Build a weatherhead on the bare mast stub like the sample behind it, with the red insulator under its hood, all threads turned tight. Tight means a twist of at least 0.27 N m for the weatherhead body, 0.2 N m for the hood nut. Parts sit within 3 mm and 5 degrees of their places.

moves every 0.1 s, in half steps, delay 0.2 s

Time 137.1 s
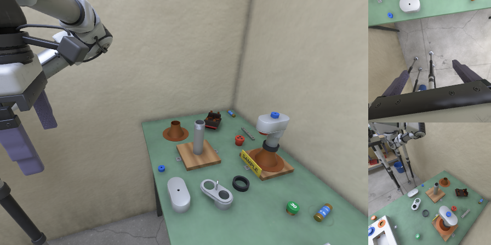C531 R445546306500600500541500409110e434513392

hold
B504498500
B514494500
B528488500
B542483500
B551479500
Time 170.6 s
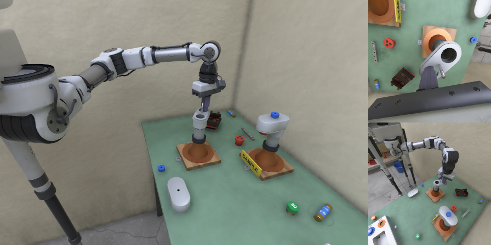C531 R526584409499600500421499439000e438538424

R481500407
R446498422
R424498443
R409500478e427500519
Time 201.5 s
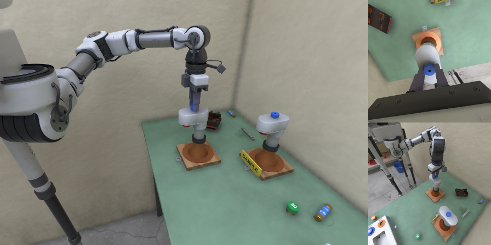C531 R511572395500600500531500405026e425525423

R500500500500604500514
R500500500500568500500
hold
hold
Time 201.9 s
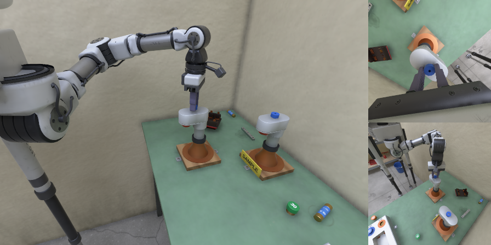C531 R511572395500600500463500407026e427530425

R497500501500500500500
R493500510e487490499
R491500522e479480498
R486500527e474474495
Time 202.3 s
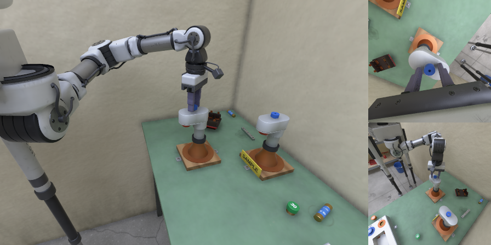C531 R511572395500600500452500412040e427532425

R488500528e477482497
R502500536e492494499
R518500540
R531500529
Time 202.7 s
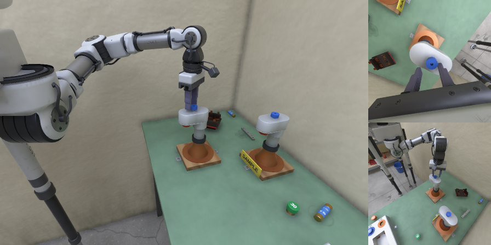C531 R509572399500600500452500412041e422528424

R533500510500500500500
R539500491
R540500478
R532500472
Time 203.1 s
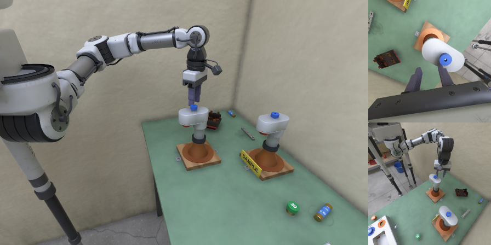C531 R513572406500600500452500412040e425528424

R518500469e522492494
R500500461
R482500455
R470500470
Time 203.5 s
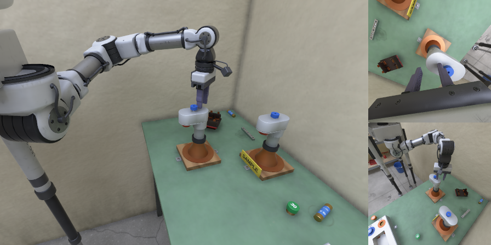C531 R519572403500600500452500412039e432527423

R465500489
R459500509
R458500521
R467500525e463502504
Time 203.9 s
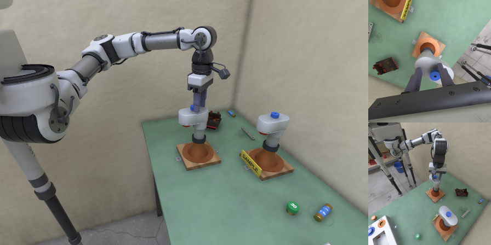C531 R516572395501600500452500412040e430527423

R481500529e476496501
R501502538
R518502540
R530502526
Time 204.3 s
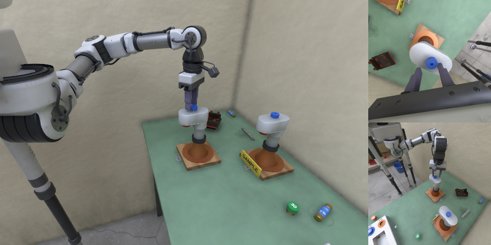C531 R509572400500600499452499412041e422528424

R531500509
R537500490
R542500479
R534500471
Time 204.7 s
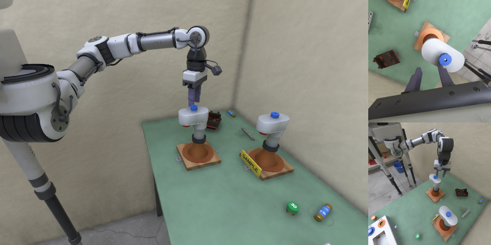C531 R513572406500600500452499412040e425529424

R520500469e522492494
R498500460
R480500456
R470500470
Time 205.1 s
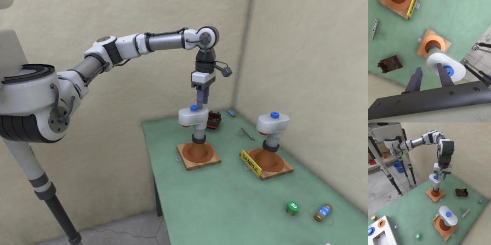C531 R520573402500600500452500412039e433528423

R463500491
R459500509
R458500521
R467500525e462498503
